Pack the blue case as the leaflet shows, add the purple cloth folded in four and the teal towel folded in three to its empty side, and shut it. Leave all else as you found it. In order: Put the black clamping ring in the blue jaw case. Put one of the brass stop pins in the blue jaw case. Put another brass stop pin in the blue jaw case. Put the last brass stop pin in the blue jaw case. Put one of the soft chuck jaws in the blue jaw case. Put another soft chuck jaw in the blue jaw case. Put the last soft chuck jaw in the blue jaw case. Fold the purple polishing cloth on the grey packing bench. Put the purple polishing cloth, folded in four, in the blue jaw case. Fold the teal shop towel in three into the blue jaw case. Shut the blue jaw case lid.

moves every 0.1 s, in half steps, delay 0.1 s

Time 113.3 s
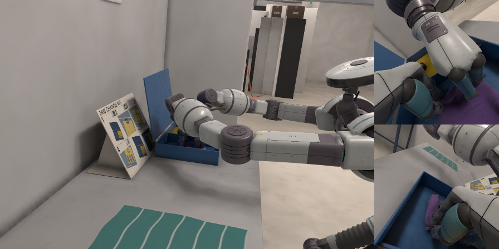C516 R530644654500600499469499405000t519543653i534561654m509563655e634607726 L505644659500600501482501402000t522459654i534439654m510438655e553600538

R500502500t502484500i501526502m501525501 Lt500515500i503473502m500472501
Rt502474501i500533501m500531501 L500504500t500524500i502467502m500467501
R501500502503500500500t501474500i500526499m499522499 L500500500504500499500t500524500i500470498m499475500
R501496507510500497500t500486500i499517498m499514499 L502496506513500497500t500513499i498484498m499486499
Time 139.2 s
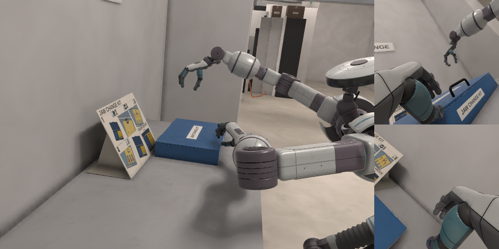C516 R510588753483598499402483492057t522519653i533597655m509596654e650570733 L552628635458560569539580454026t521464653i533418655m509418654e558596476

L513502497t500501500
L504500499t500502500
hold
hold
hold
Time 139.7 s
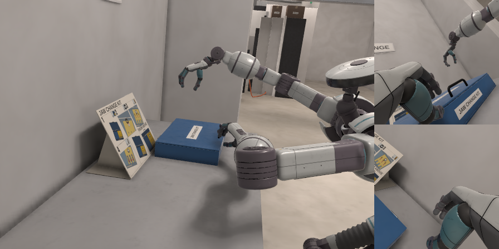C516 R510588753483598499402483492057t522519653i533597655m509596654e650570733 L554628635458560569539580454027t521466653i533418655m509418654e558596476

hold
hold
L500500497
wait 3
L504486502492500499500t500503500i500498500m500498500
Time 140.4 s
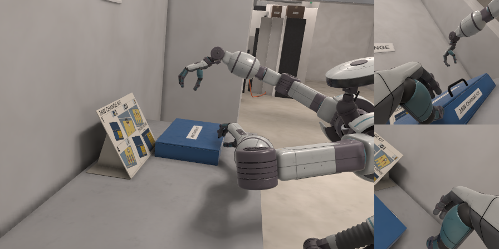C516 R510588753483598499402483492057t522519653i533597655m509596654e650570733 L554628635458560569539580454027t521466653i533418655m509418654e558596476

L507472505483500498500t500506500i500494500m500494500
L509450508475502497500t500509500i500491500m500491500e493378521
L506442508468502492500t500511500i500489500m500489500e501346524
L502428509467502488500t500511500i500489500m500489500e515324529
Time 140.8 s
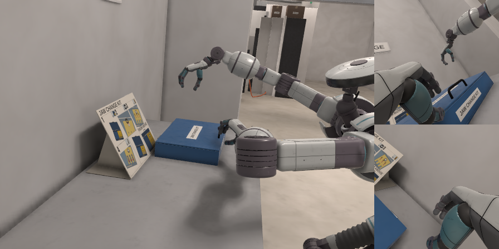C516 R510588753483598499402483492057t522519653i533597655m509596654e650570733 L555624635460567563540575447038t521471653i533413655m509413654e557584478

L499424508468500482500t500512500i500489500m500489500
L497424505468500479500t500510500i500491500m500491500
L496420508471500479500e546352523
L497438505478498484500e534404517
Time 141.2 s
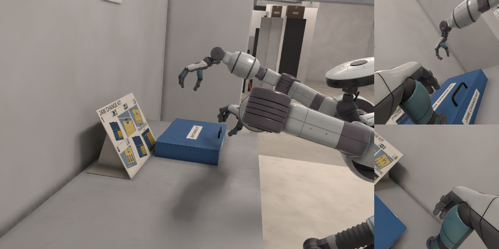C516 R510588753483598499402483492057t522519653i533597655m509596654e650571733 L555610636468582547546557432065t521485653i533399655m509399654e561550483

L498458504484498490500e517454512
L498480501491500495500e505486503
hold
hold
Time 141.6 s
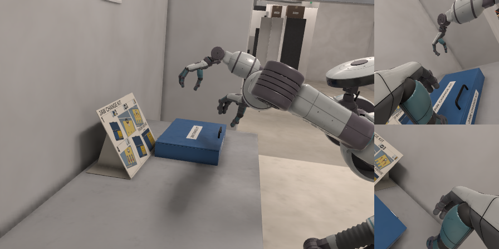C516 R511588753483598499402483492057t522519653i533597655m509596654e650570733 L555600637475590536551544426070t521487653i533397655m509397654e566537486

hold
hold
hold
hold
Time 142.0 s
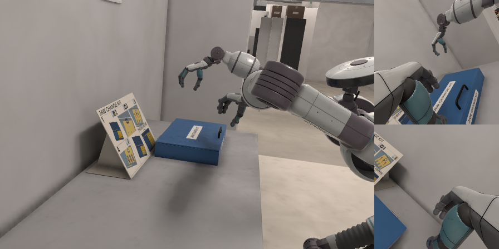C516 R510588753483598499402483492057t522519653i533597655m509596654e650570733 L555600637475590536551544426070t521487653i533397655m509397654e566538486

hold
hold
hold
hold
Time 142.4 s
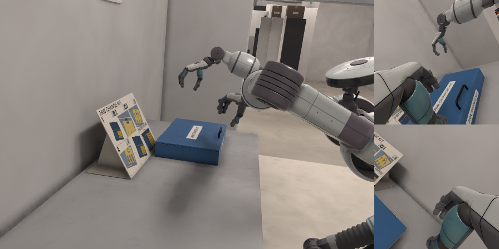C516 R510588753483598499402483492057t522519653i533597655m509596654e650570733 L555600637475590536551544426070t521487653i533397655m509397654e566538486

hold
hold
hold
hold
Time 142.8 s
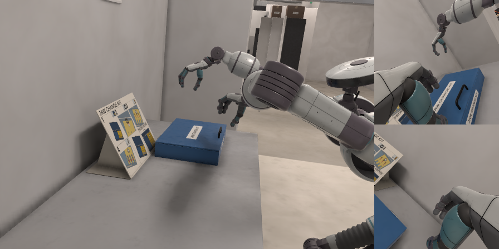C516 R510588753483598499402483492057t522519653i533597655m509596654e650570733 L555600637475590536551544426070t521487653i533397655m509397654e566538486

done
